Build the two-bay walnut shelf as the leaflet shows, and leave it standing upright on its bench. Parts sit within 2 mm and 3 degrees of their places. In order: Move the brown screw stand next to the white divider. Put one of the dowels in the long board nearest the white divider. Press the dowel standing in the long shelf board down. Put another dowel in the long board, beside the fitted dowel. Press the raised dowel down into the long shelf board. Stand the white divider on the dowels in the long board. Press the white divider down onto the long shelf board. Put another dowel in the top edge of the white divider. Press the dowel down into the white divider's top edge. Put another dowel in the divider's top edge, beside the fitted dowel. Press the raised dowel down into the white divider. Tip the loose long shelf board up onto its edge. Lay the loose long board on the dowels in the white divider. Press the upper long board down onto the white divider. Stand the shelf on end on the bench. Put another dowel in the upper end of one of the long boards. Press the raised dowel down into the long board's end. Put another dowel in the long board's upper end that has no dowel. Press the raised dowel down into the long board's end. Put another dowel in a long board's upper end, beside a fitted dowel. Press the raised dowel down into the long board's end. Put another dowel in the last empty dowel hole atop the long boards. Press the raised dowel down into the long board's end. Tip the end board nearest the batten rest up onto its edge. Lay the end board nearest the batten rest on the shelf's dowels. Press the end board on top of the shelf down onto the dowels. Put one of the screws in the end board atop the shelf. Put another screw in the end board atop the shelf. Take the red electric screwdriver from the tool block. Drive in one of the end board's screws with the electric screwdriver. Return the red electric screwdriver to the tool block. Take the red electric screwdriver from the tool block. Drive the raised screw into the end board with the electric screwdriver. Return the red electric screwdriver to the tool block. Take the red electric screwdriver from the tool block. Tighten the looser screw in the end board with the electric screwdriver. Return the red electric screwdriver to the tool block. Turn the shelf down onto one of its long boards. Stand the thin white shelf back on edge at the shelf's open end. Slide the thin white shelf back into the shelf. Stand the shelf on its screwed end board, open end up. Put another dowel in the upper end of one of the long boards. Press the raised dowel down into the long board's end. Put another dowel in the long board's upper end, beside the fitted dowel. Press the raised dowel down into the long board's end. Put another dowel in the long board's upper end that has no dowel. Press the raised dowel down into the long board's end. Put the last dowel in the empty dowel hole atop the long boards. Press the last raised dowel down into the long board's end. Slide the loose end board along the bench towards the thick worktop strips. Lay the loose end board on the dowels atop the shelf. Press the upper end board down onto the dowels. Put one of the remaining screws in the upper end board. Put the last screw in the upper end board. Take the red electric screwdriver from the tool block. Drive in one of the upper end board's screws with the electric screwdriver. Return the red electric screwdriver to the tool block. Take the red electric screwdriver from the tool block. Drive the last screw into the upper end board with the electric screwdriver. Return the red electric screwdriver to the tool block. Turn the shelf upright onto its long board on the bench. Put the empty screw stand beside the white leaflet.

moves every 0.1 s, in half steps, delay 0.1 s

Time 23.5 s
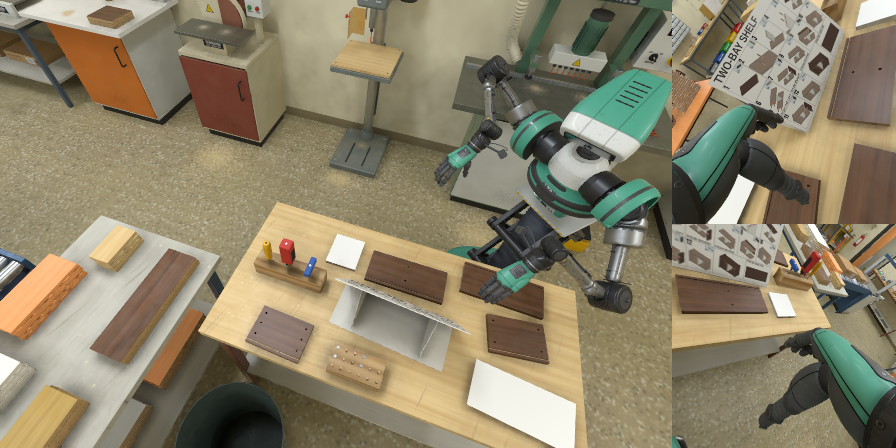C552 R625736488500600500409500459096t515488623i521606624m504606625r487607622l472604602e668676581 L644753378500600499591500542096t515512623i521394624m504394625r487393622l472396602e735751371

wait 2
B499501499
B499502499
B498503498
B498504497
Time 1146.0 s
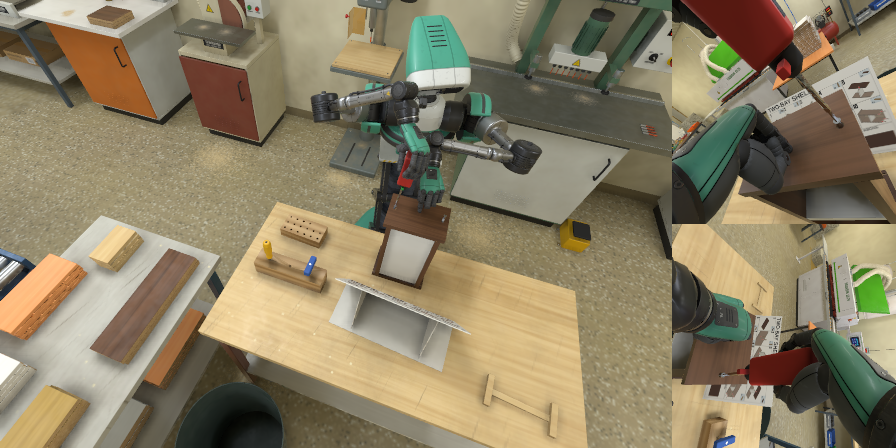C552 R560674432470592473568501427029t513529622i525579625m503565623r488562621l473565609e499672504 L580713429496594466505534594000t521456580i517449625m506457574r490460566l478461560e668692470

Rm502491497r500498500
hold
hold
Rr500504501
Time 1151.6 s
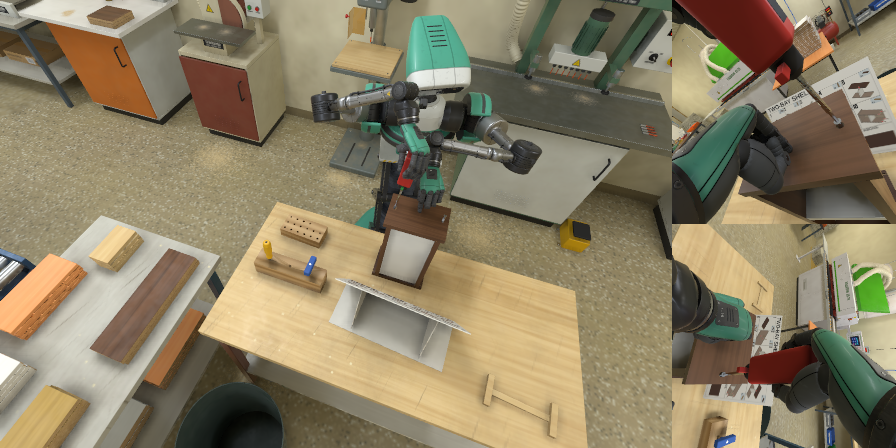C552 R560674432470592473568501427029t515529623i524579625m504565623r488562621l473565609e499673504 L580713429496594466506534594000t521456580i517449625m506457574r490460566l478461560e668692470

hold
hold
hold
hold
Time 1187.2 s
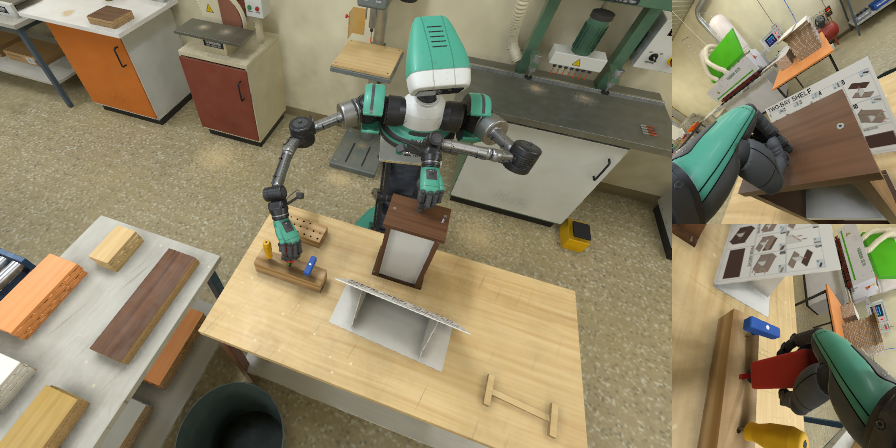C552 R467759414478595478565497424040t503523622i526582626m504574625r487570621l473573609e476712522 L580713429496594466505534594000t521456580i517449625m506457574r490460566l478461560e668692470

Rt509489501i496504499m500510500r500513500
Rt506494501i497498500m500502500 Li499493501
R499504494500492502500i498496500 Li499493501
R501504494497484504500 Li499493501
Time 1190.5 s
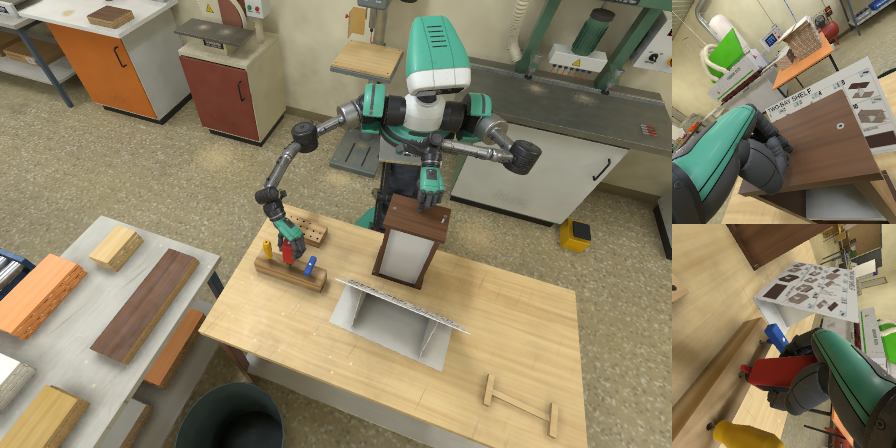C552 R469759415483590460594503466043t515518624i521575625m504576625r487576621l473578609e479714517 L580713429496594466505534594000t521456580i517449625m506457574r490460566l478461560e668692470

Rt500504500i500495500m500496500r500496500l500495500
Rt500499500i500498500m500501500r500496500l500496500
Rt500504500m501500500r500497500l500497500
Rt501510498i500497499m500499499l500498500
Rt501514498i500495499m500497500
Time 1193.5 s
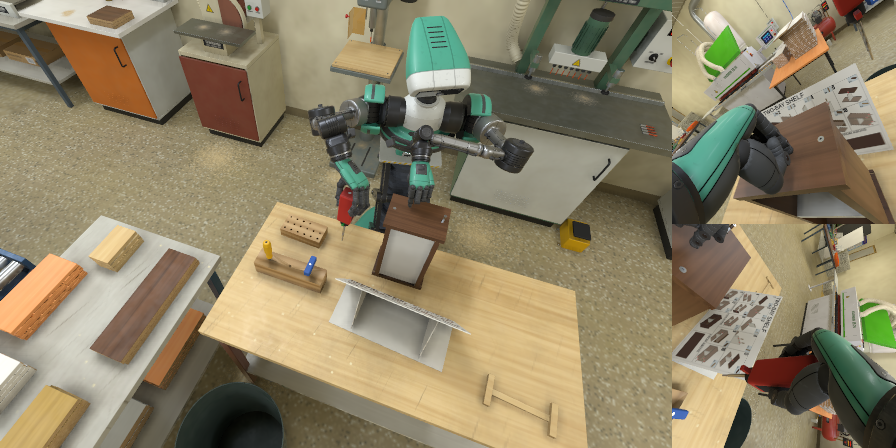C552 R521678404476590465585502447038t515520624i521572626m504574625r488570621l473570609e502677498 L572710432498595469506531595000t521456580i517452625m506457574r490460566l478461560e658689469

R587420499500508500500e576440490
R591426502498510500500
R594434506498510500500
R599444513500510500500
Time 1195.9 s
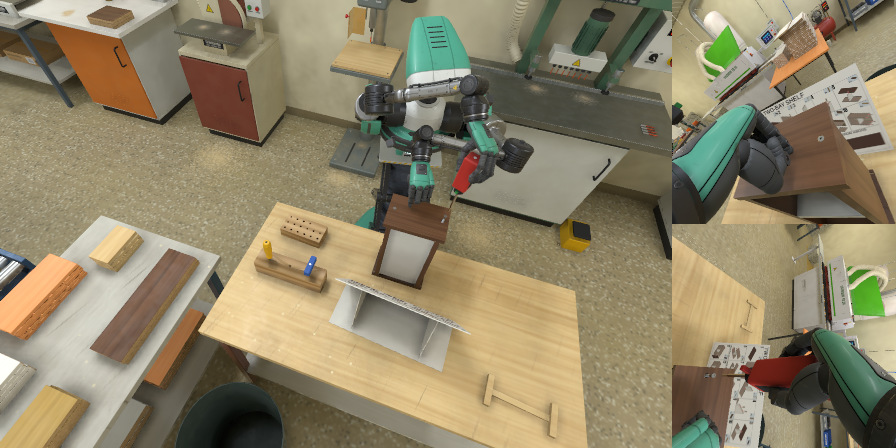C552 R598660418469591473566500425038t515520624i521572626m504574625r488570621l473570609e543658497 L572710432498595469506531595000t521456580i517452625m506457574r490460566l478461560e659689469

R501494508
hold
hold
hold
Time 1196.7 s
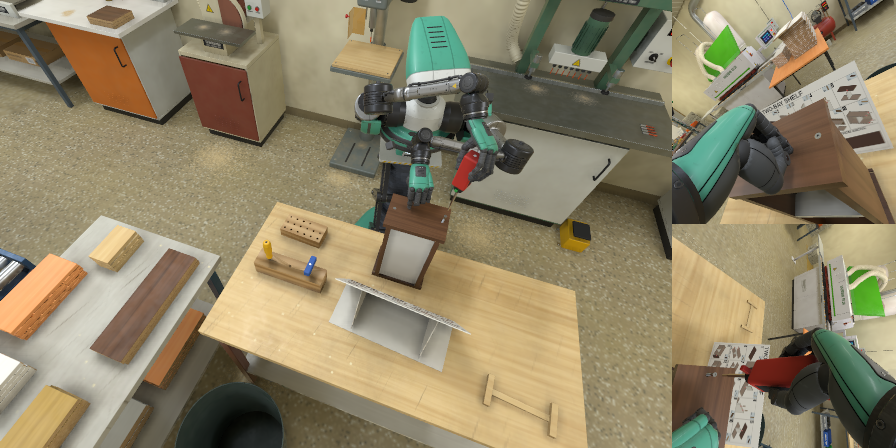C552 R598660419469591473566500425038t515520624i521572626m504574625r488570621l473570609e542657498 L572713431498595469506531595000t521456580i518452625m506457574r490460566l478461560e659690469

L498530498e501520496
R500500498502500500500 L499538496
L499540494
hold
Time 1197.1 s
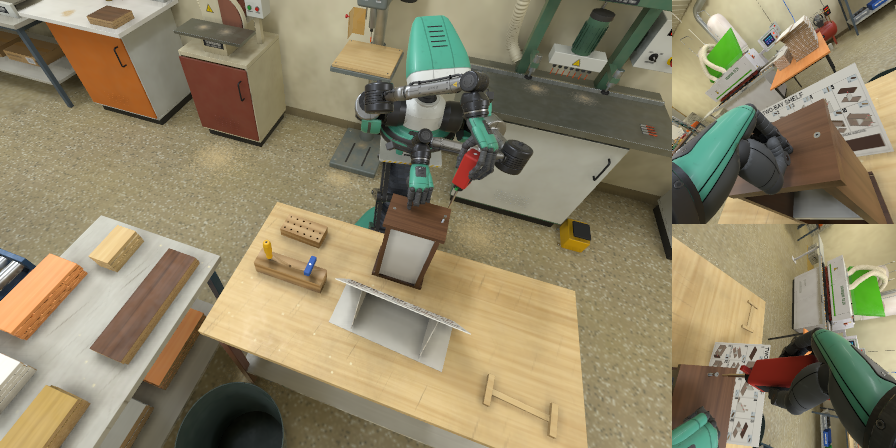C552 R598659420469591473566501425038t515520624i521572626m504574625r488570621l473570609e543658497 L572713432496594467505533594000t521456580i517451625m506457574r490460566l478461560e659691469

R497500492500500500500 Li500501500
hold
R497502492 Li500501499
R495514491 Li500502499
R493528489502500498500
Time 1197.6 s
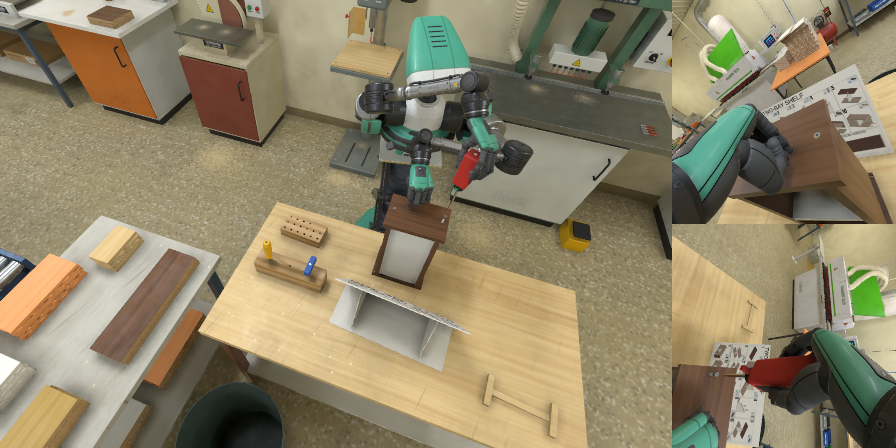C552 R598660420469591473566500425038t515520624i521572626m504574625r488570621l473570609e542658497 L572713432496594466505534594000t521456580i517451625m506457574r490460566l478461560e659691469

R494532487503500496500 Li500503499
R494528487 Li500504499
R496522487
R496516487
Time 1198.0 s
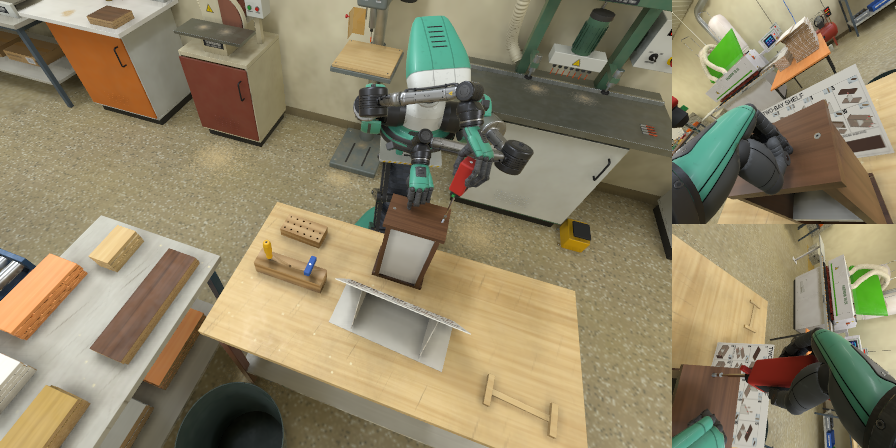C552 R597666419470592474566500425038t515520624i521572626m504574625r488570621l473570609e538661495 L572713431496594466505534594000t521456580i517452625m506457574r490460566l478461560e659691469

R497512490 Li500502499
R497510492
Li499500500
hold
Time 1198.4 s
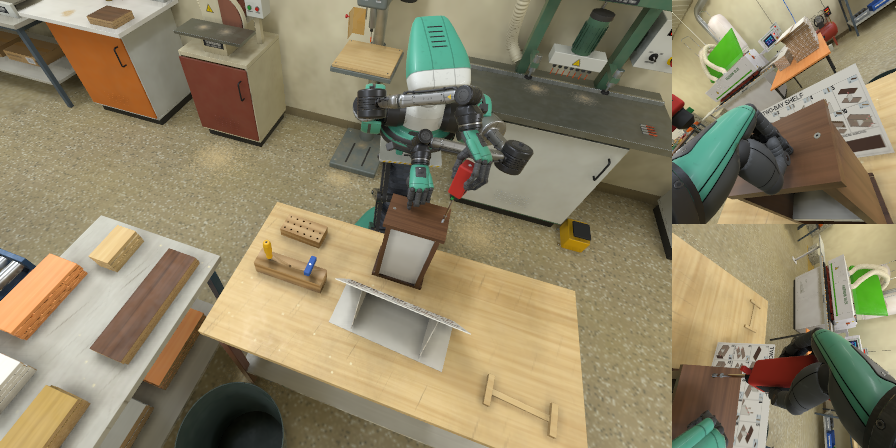C552 R597668418470592473566500425038t514520624i521572625m504574625r488570621l473570609e537661495 L572713431496594467505534594000t521456580i517453624m506457574r490460566l478461560e659691469

Rt501512498i499493498m501497499
hold
Li500501500
R497502492
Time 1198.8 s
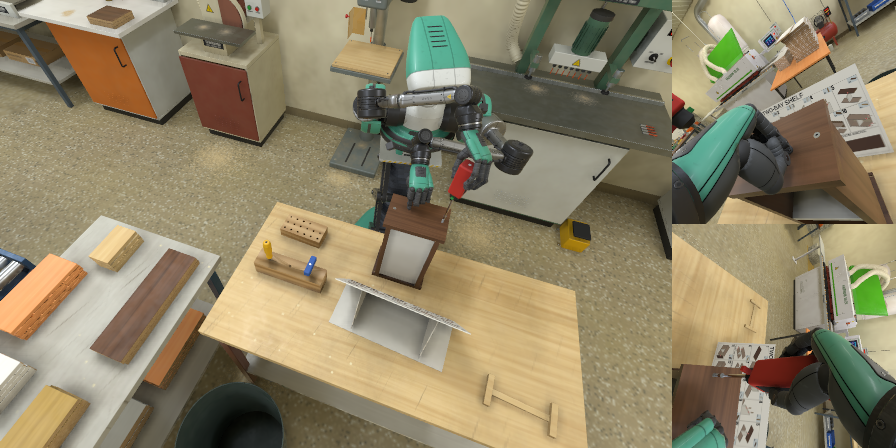C552 R597668419470592473566500425038t514520624i520572625m505574625r488570621l473570609e537661495 L572713432496594466505534594000t521456580i517451625m506457574r490460566l478461560e659691469

R497498492
R499498494 Li500502499
R501500496
R501502496 Li500503499
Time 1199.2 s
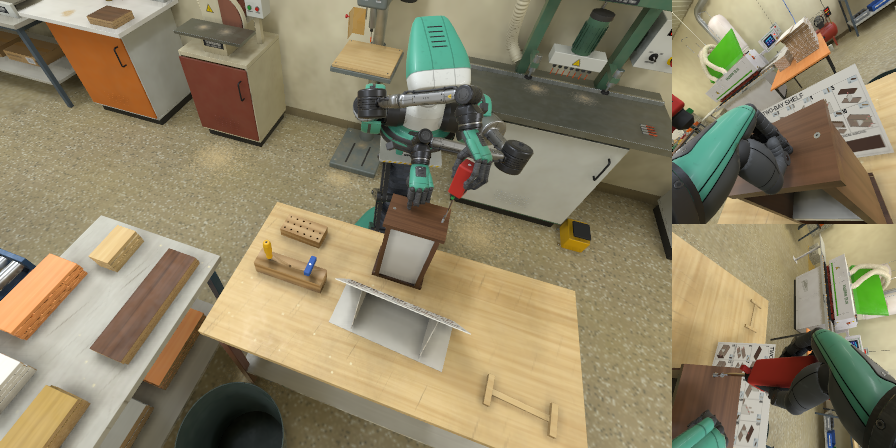C552 R598668419470592474566500425038t515520624i520572625m505574625r488570621l473570609e537661495 L572713431496594466505534594000t521456580i517451625m506457574r490460566l478461560e659691469

R499504494
R497508494
R497510492
R497510492
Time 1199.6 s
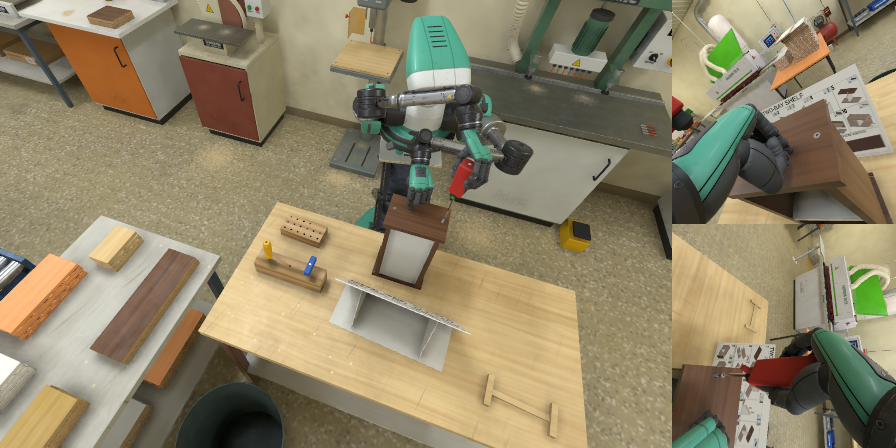C552 R597668419470592473566500425038t515520624i520572625m505574625r488570621l473570609e536661495 L572713432496594466505534594000t521456580i517452625m506457574r490460566l478461560e659691469

hold
hold
hold
hold
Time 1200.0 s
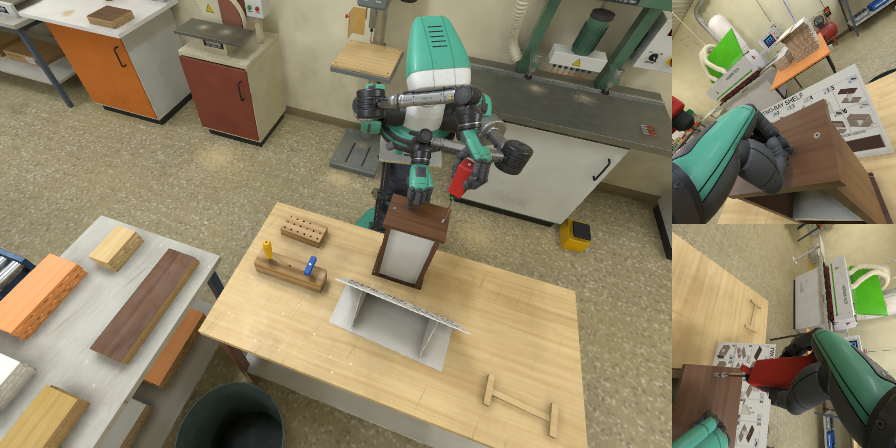C552 R597668419470592473566500425038t515520624i520572625m505574625r488570621l473570609e536661495 L572713432496594466505534594000t521456580i517452625m506457574r490460566l478461560e659691469

hold
hold
hold
Rt503513498i500494499m500497500r500498499 Li500502499
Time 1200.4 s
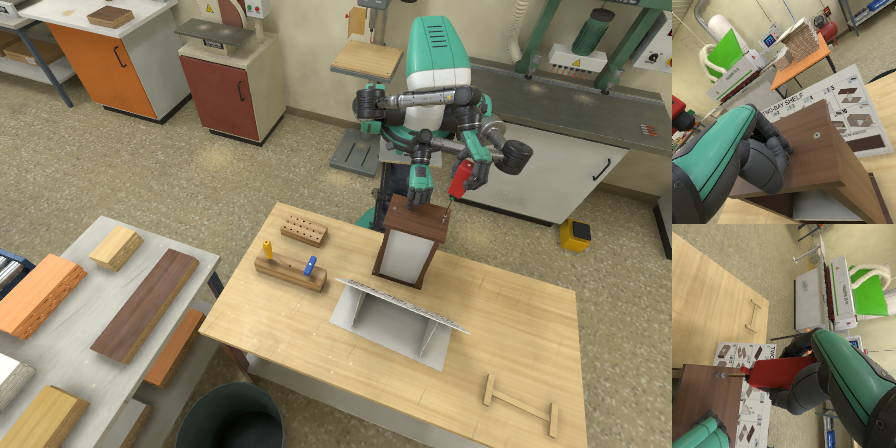C552 R598669419470592473566500425038t512520624i520571625m505574625r488571621l473570609e536661495 L572713432496594467505534594000t521456580i517452625m506457574r490460566l478461560e659691469

Rt506523495i500489498m500494499r500496499
R499506492t508540485i500480494m500489497r500494498 Li500501500
R499508492t510553474i499472490m500484495r500493498
Ri499471489r500493498
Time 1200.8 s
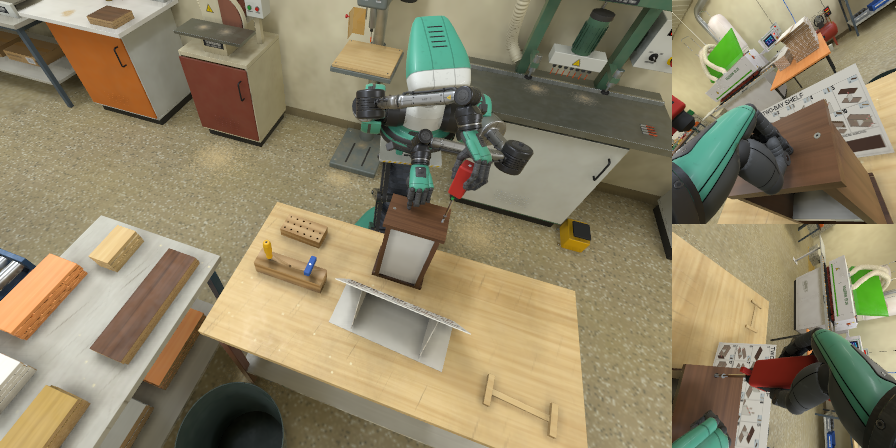C552 R598669419470592473567500425036t513522624i521572625m505575625r487568621l473570609e536661495 L572713431496594467505534594000t521456580i517452624m506457574r490460566l478461560e659691469

R497510492i499470489m499482495l500499500
Ri499469489r501495499
hold
Rt511551473m499481494
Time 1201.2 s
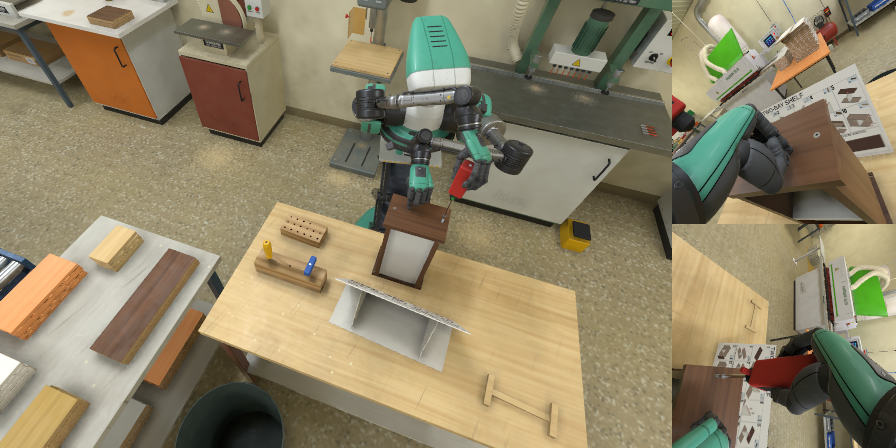C552 R598669419471592473567499425036t512522624i525571625m505575625r487566620l472569609e536661495 L572713432496594466505534594000t521456580i517451625m506457574r490460566l478461560e659691469

R497512490
hold
Re497496504
Rt512552473
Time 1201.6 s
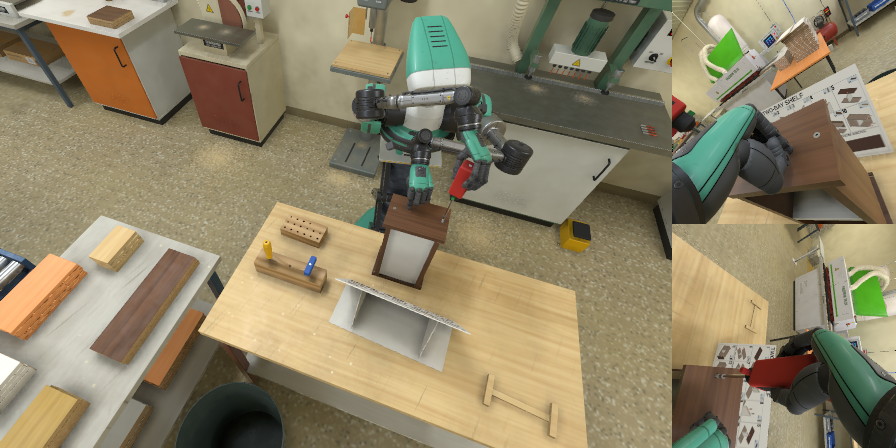C552 R598669419471592473567499425036t513522624i525571625m505575625r487566620l472569609e535661495 L572713432496594466505534594000t521456580i517451625m506457574r490460566l478461560e659691469

hold
hold
hold
Rt512552472i495469488
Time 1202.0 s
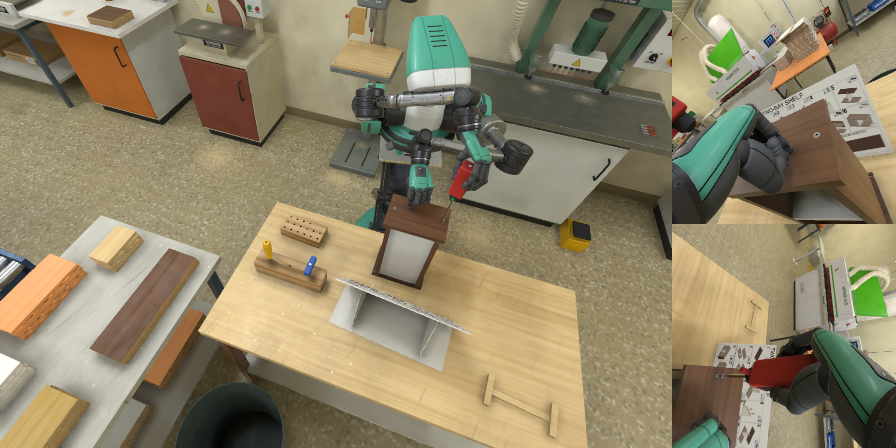C552 R598669419471592473567499425036t513522624i525571625m505575625r487565620l472569609e535661495 L572713432496594466505534594000t521456580i517451625m506457574r490460566l478461560e659691469

R497510492
hold
R497508490
Li500501499
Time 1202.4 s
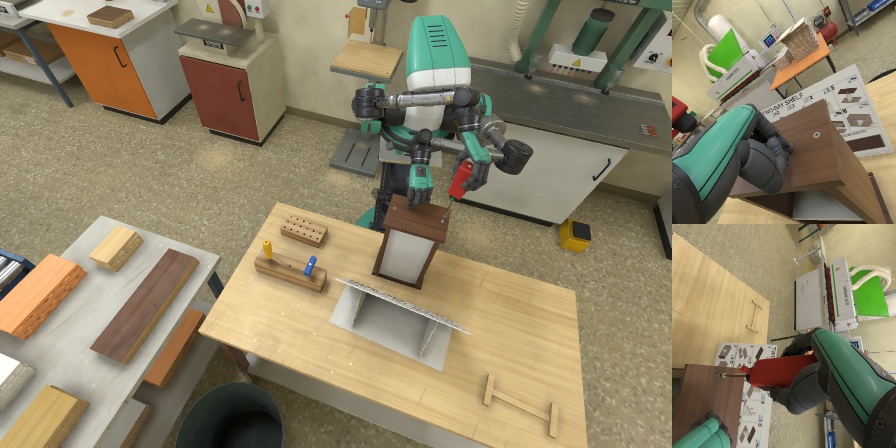C552 R598669419470592474567500426036t514522624i519572625m504575625r487565620l472569609e535661495 L572713432496594466505534594000t521456580i517451625m506457574r490460566l478461560e659691469

R497508490
Li500501499
R497508490
hold
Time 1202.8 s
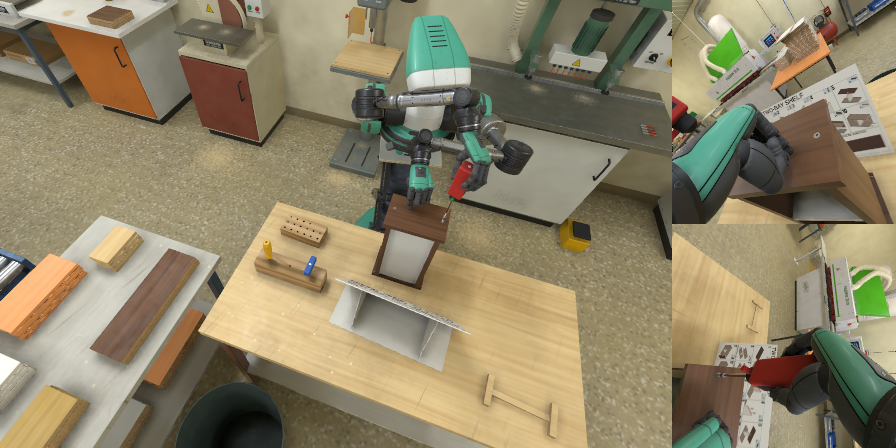C552 R598670419470592474567500426036t514522624i519572625m504575625r487565620l472569609e535661495 L572713431496594467505534594000t521456580i517452624m506457574r490460566l478461560e659691469

R499510490 Li500499500
hold
Li500498500
R497510490 Li499497500
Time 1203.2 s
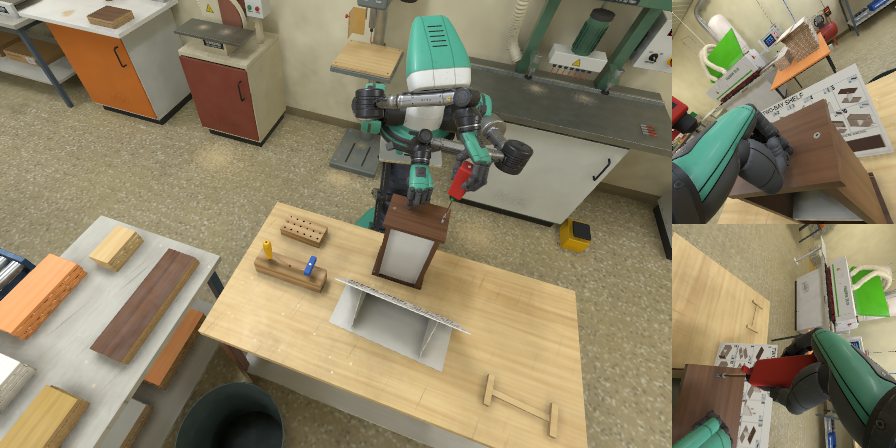C552 R598670419470592474567500426036t514523624i519572625m504575625r487565620l472569609e535661495 L572713431496594467505534594000t521456580i517452624m506457574r490460566l478461560e659691469

hold
Li499496501
R497510490
Li499496501
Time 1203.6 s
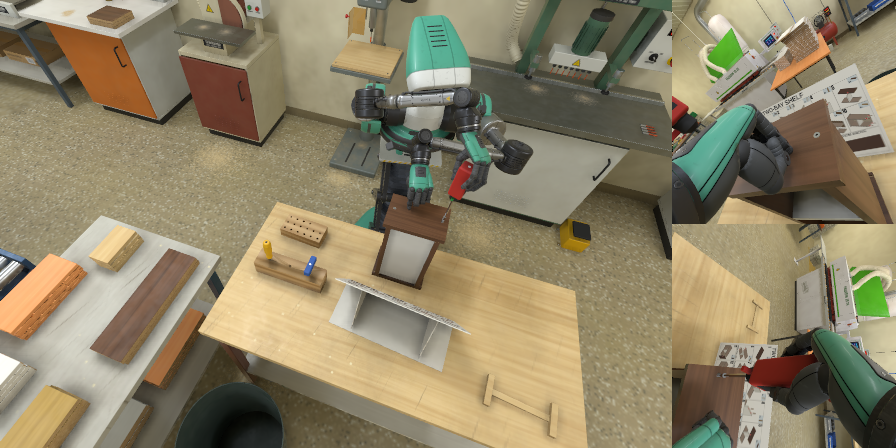C552 R598670420471592473567500426036t514523624i519572625m504575625r487565620l472569609e535661495 L572713432496594467505534594000t521456580i517451625m506457574r490460566l478461560e659691469

Li499495501
R498510488t513551472i501468488r501497500 Li499495501
R498512488
Li499495501
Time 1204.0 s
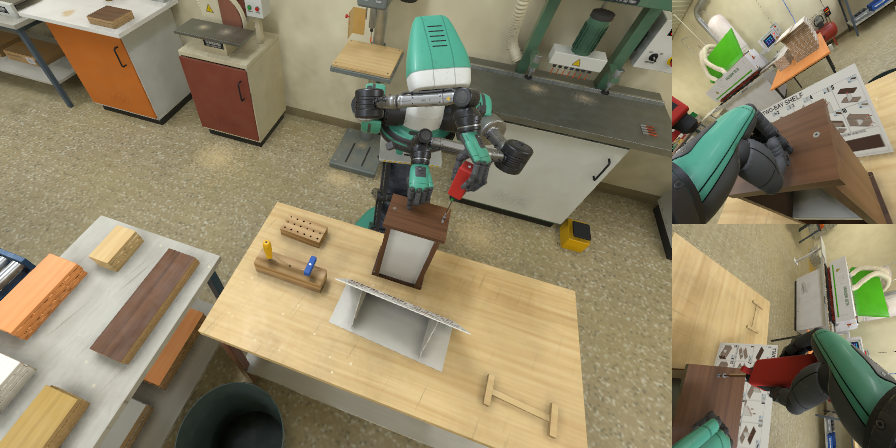C552 R598670420471592473567500426036t515522624i525571625m505575625r487564621l472569609e535661495 L572713432496594467505534594000t521456580i517451625m506457574r490460566l478461560e659691469

Ri495468487r500502501
Rt512552472m499480494r500505501 Li499494501
R495514489 Li499494501
Rr501500500
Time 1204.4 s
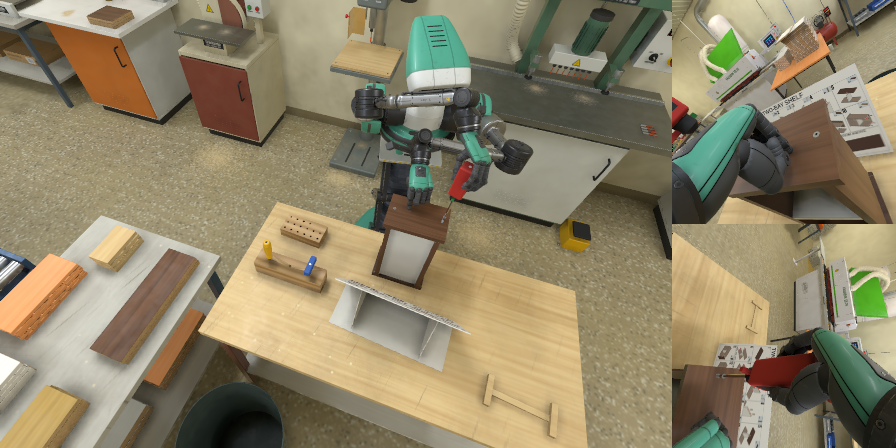C552 R598670420471592473567499426036t514522624i524572625m506575625r487567621l472569609e534661495 L572713432496594467505534594000t521456580i517451625m506457574r490460566l478461560e659691469

Rm499481494r501493498 Li499494501
Li499494501
R496514487t513552472r500495499 Li499493501
Rr499500500
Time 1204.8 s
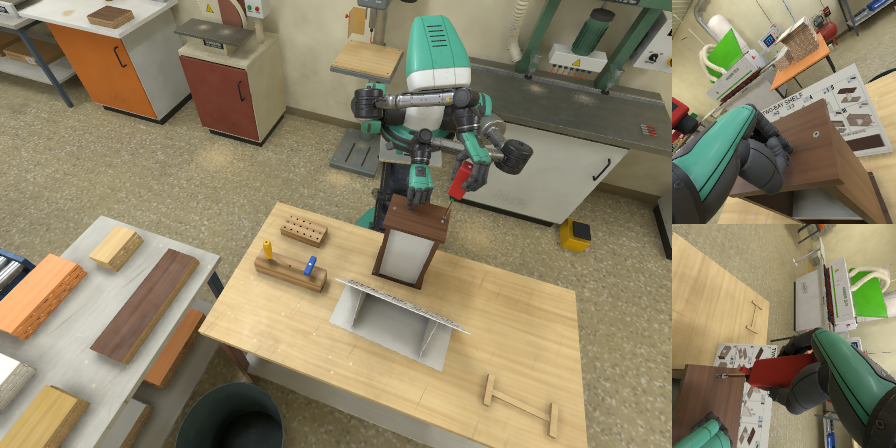C552 R598670420471592473567499426036t515522624i524571625m506575625r488564621l472569609e534661495 L572713432496594467505534594000t521456580i517450625m506457574r490460566l478461560e659691469

Rm499480494r500502501
R498514488t513552472r500504501
Rr500502500 Li499493501
Rr500499500
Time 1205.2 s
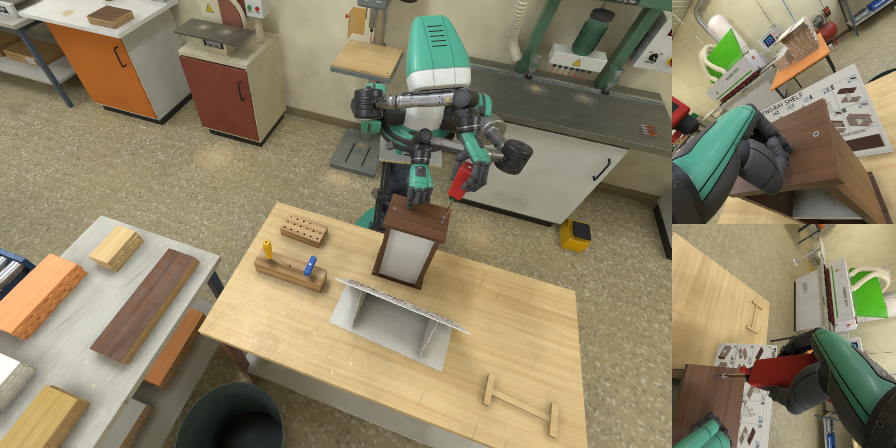C552 R598670420471592473567499426036t515522624i524571625m506575625r487567622l472569609e534661495 L572713432496594467505534594000t521456580i517450625m506457574r490460566l478461560e659691469

Rm499481494r501494498
hold
Rt514552472r500500499 Li499493501
Li499492501
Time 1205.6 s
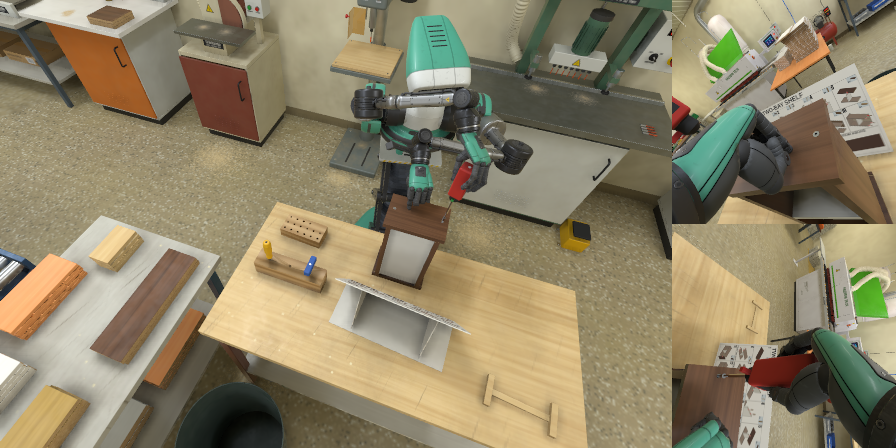C552 R598671420471592473567500426036t515522624i524571625m506575625r488564621l472569609e534662495 L572713432496594467505534594000t521456580i517450625m506457574r490460566l478461560e659691469

Ri496467487m499480494r500499500
Rr500496499
hold
Ri502469489m500482494r501503501
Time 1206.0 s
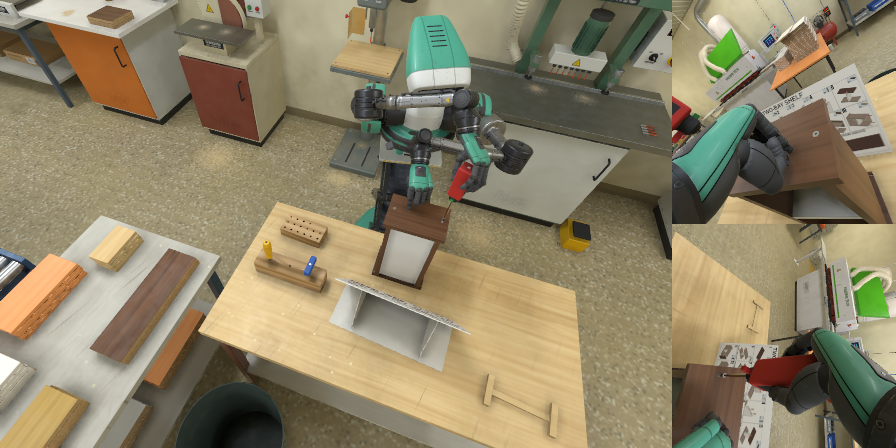C552 R598671420470592473567500426036t516522624i518572625m504574625r487563620l472569609e534662495 L572713432496594467505534594000t521456580i517449625m506457574r490460566l478461560e659691469

Rr501505501
hold
Ri499468488m500481494r501499500
Rr501493498
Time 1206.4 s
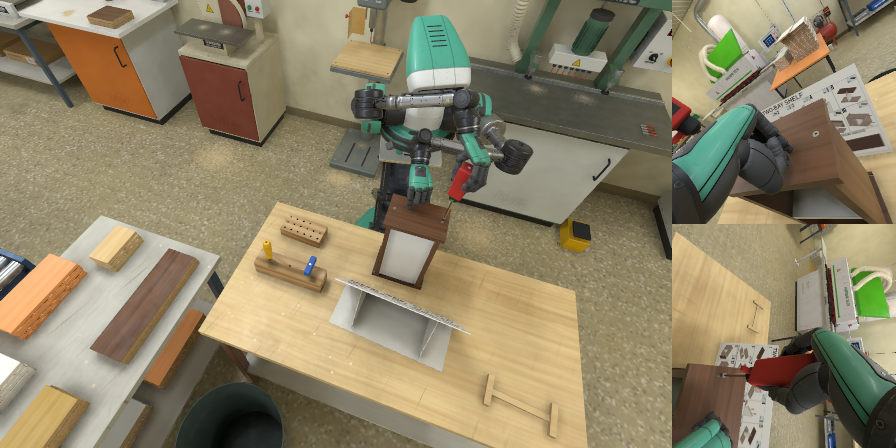C552 R598671420470592473567500426036t516522624i522572625m505575625r488566621l472569609e534662495 L572713432496594467505534594000t521456580i517450625m506457574r490460566l478461560e659691469

hold
Ri496467487r500499500
Rr500505501
hold
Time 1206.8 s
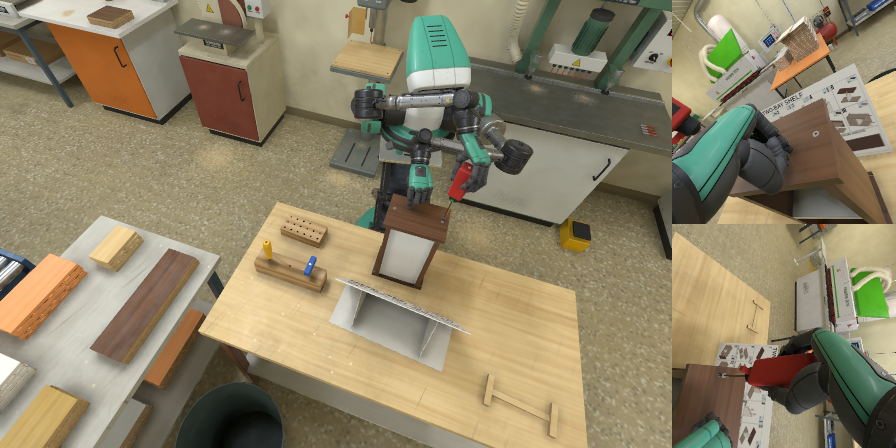C552 R598671420470592473567500426036t517522624i524572625m506575625r488564621l472569609e534662495 L572713432496594467505534594000t521456580i517450625m506457574r490460566l478461560e659691469

Rr500502501
Rr500494498 Li498492501
hold
Rr500498499
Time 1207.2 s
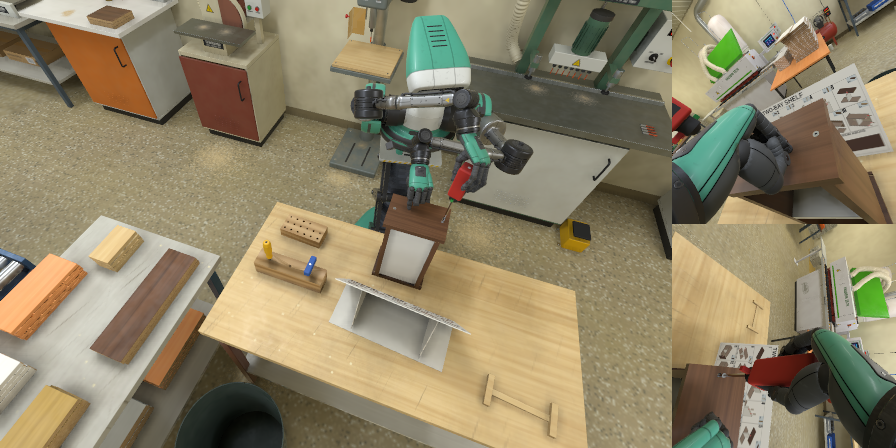C552 R598671419470592473567500426036t517522624i524572625m506575625r488563620l472569609e534662495 L572713432496594467505534594000t521456580i517450625m506457574r490460566l478461560e659691469

Rr500503501
hold
Rr500500501
Rr500498499
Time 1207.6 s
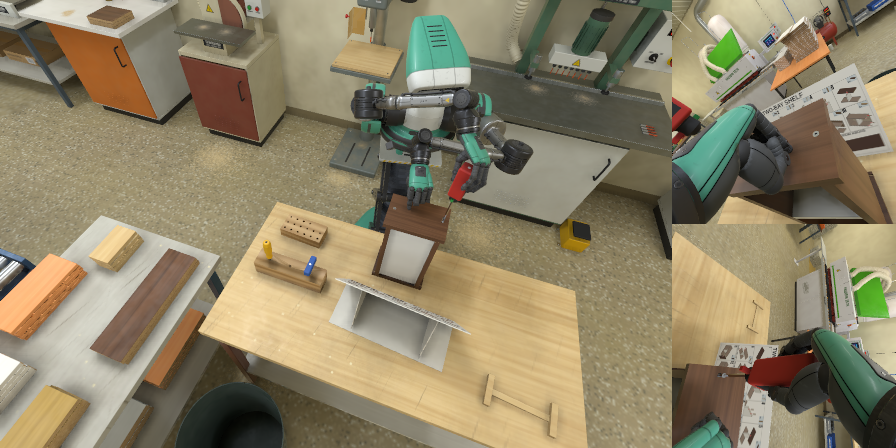C552 R598671419470592473567500426036t517522624i524572625m506575625r488565621l472569609e534662495 L572713432496594467505534594000t521456580i517450625m506457574r490460566l478461560e659691469

hold
Rr500501500
Rr500499500
R496508487 Li499492501
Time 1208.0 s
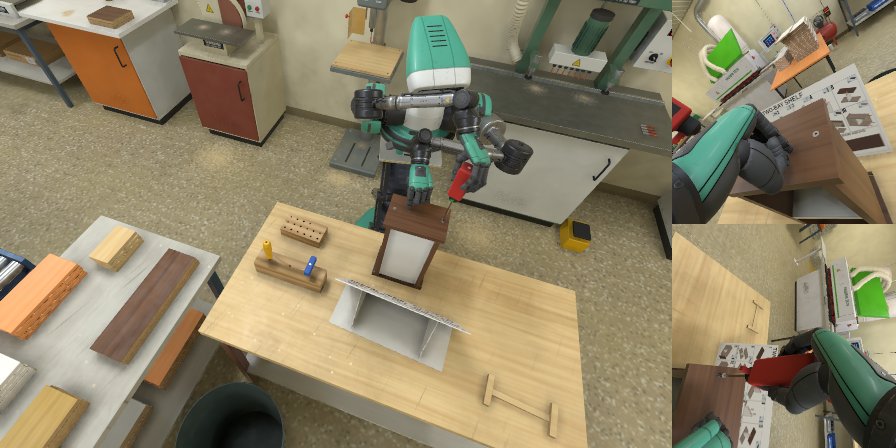C552 R598671419470592473567500426036t517522624i524572625m506575625r487564621l472569609e534662495 L572713432496594467505534594000t521456580i517450625m506457574r490460566l478461560e659691469

Li499491501
R496510487r500502500
R496510487
Rr501500500
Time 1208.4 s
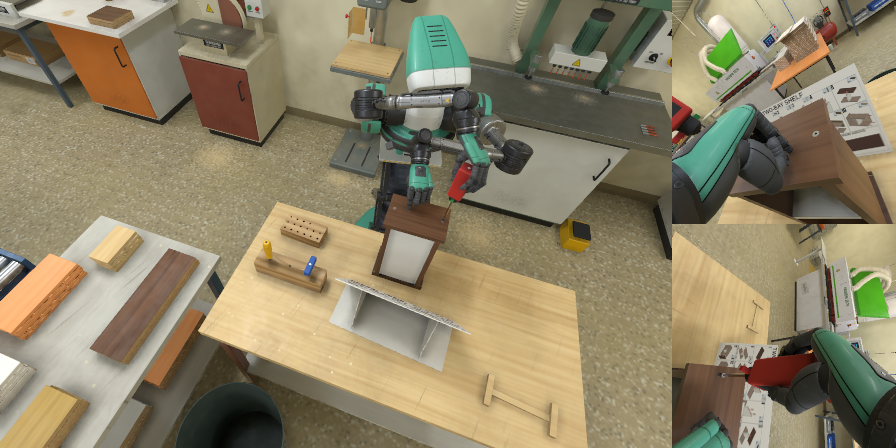C552 R597671419471592473567500426036t516522624i524572625m506575625r487565621l472569609e534662495 L572713432496594467506534594000t521456580i517449625m506457574r490460566l478461560e659691469

R496510487r501495499
hold
Rr500498500
R496512487r500503501
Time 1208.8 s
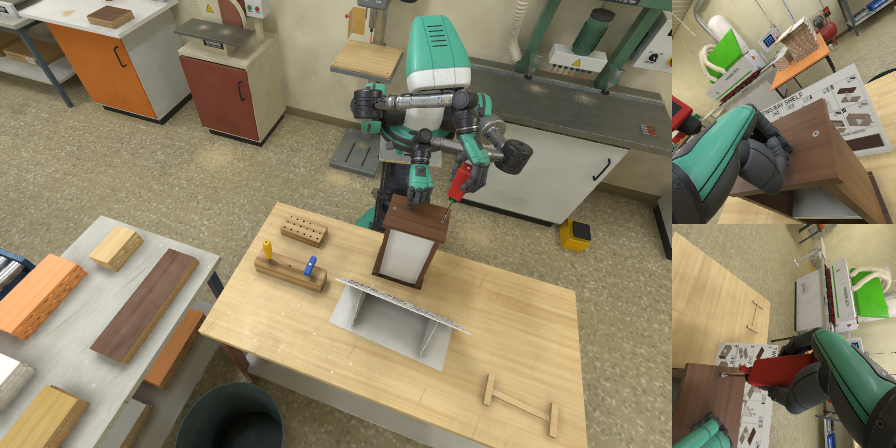C552 R597671419471592473567500426036t517522624i524572625m506575625r488563621l472569609e534662495 L572713432496594467506534594000t521456580i517449625m506457574r490460566l478461560e659691469

hold
hold
R498512488r500499499
hold
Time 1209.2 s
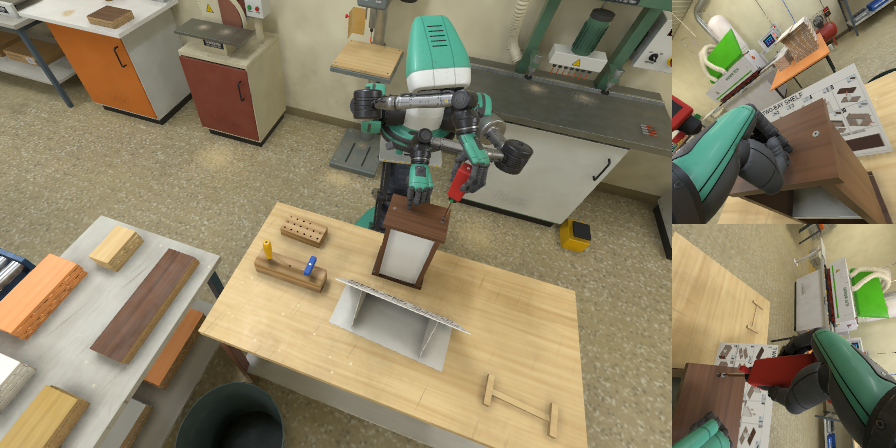C552 R597671419471592473567500426036t516522624i524572625m506575625r488565621l472569609e534662495 L572713432496594467506534594000t521456580i517449625m506457574r490460566l478461560e659691469

Rr500497499
Rr501496499
R498512488
Rr500499500
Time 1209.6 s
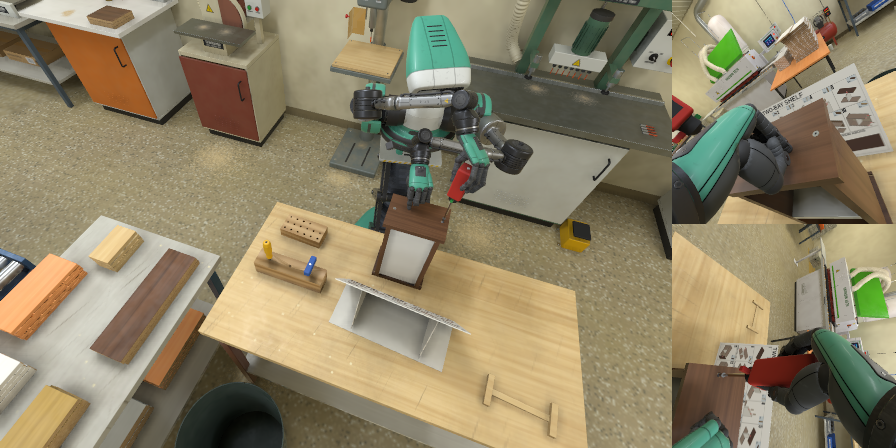C552 R597671419471592473567500426036t516522624i524571625m506575625r488564621l472569609e534662495 L572713432496594467506534594000t521456580i517449625m506457574r490460566l478461560e659691469

hold
R496512487r500501500
hold
R496512487 Li499492501
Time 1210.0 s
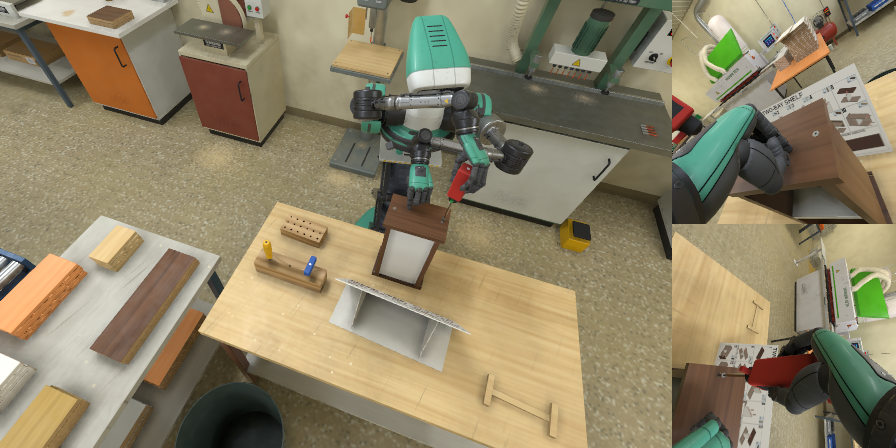C552 R597672419471592473568499426036t516522624i524571625m506575625r488565621l472569609e533662494 L572713432496594467506534594000t521456580i517449625m506457574r490460566l478461560e659691469

Rm499480493r501497499
R498514488
hold
hold
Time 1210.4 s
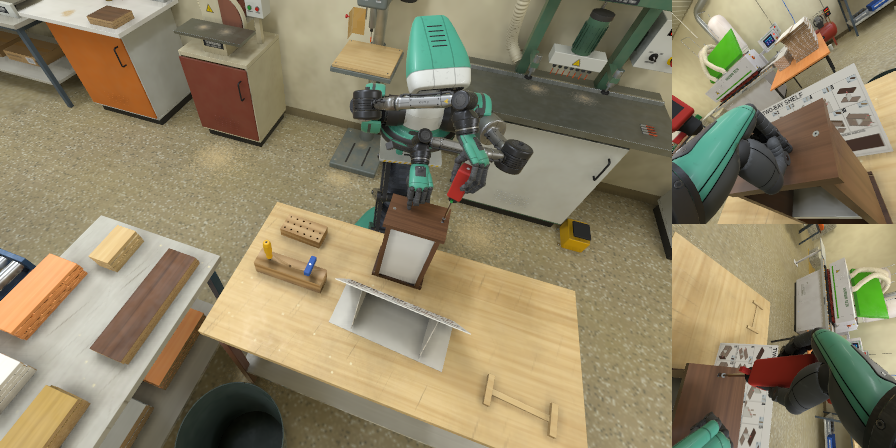C552 R597672419471592473568499426036t516522624i524571625m506575625r488564621l472569609e533662494 L572713432496594467506534594000t521456580i517449625m506457574r490460566l478461560e659691469

hold
hold
hold
R496514487t514552471r500498500
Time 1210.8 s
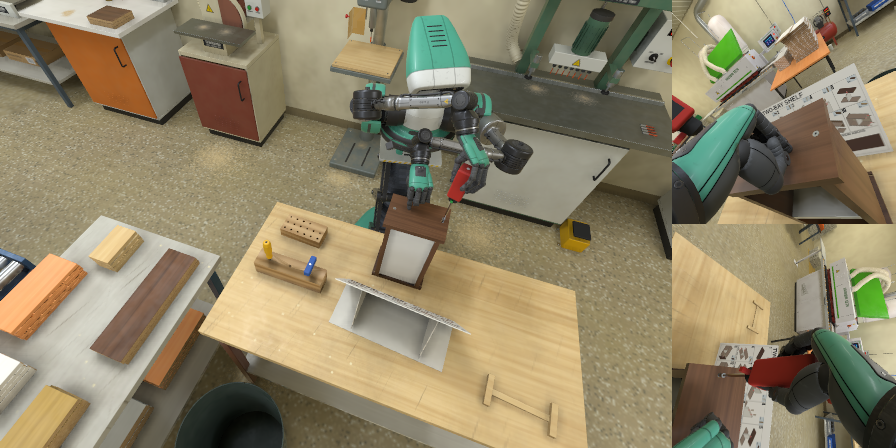C552 R597672419471592473568499426036t515522624i524571625m506575625r488564621l472569609e533662494 L572713432496594467506534594000t521456580i517449625m506457574r490460566l478461560e659691469

hold
hold
Rr500502500
hold
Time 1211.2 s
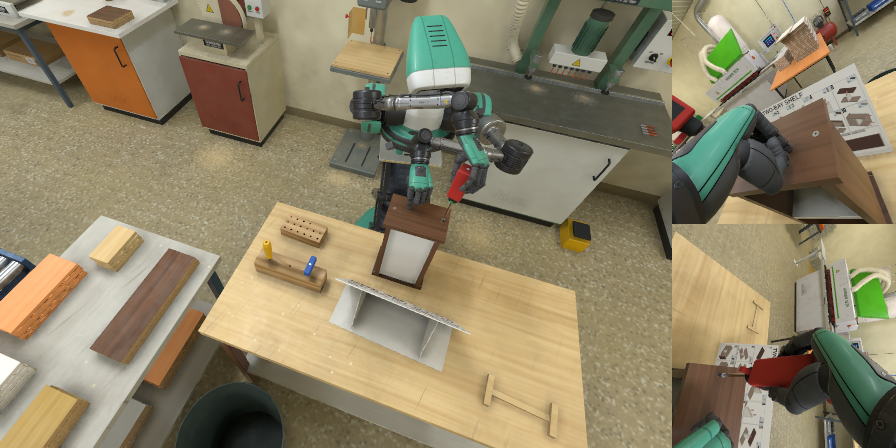C552 R597672419471592473568499426036t516522624i524571625m506575625r488564621l472569609e533662494 L572713432496594467506534594000t521456580i517449625m506457574r490460566l478461560e659691469

hold
R496514487t514552471i496468487r501496499
Rr501494499
hold
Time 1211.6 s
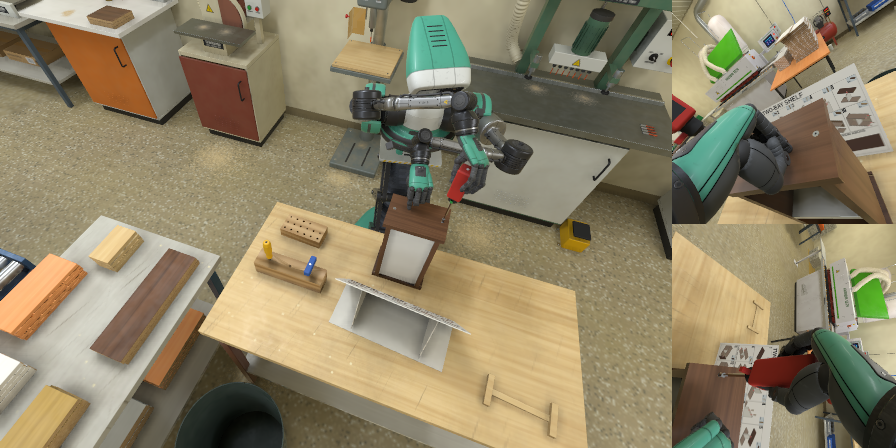C552 R597672419471592473568499426036t516522624i524571625m506575625r489564621l472569609e533662494 L572713432496594467506534594000t521456580i517449625m506457574r490460566l478461560e659691469

R498514486r500499500 Li499493501
Rr500503501
hold
Rr500501500
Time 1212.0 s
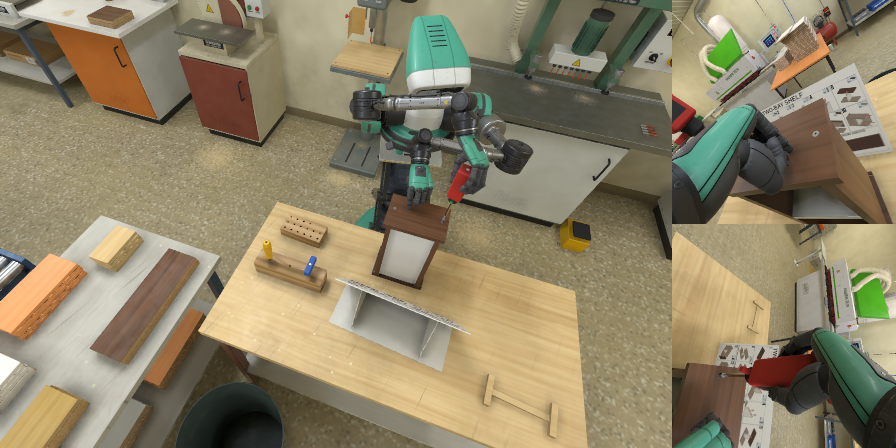C552 R597673419471592473568500426036t516522624i523571625m506575625r488566622l472569609e533663494 L572713432496594467505534594000t521456580i517449625m506457574r490460566l478461560e659691469

Rr500498499
R496514487
Ri497469488r501496499
hold
